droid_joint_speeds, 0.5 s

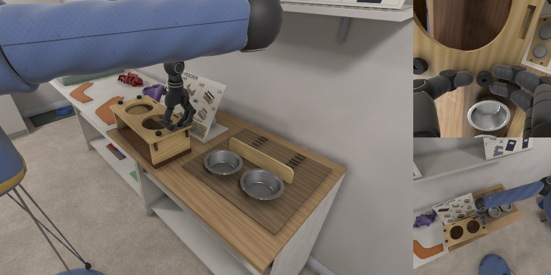R joints 95 40 -107 111 -76 -1 168, 703 -194 155, 1 0 -100, 99 -13 1, 27, tips 0 -25 158, 15 25 160, -15 24 160. Torso joints 784. Base. Camera 56 -794 685, 68 48 -56, 58 -82 0

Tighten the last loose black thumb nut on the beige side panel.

[0.10, -0.02, -0.14, 0.01, 0.11, 0.04, -1.72, 0.82, 0.000, 0.000, 0.000, 0.000, 0.000, 0.000, 0.000, 0.000, 0.000, -0.003, 0.000, 0.000, 0.000]
